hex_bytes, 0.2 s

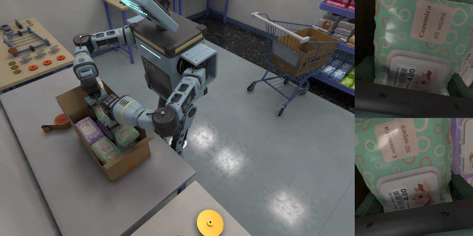R -447 890 901, 5 100 4, -75 7 -66, 95. L -305 891 743, 6 100 5, -76 7 -65, 97. Base. Camera 1098, -1 73 68, 100 1 0

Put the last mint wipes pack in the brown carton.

7FF7D29C48008008002CC7FE7D59C7800800800281800800800
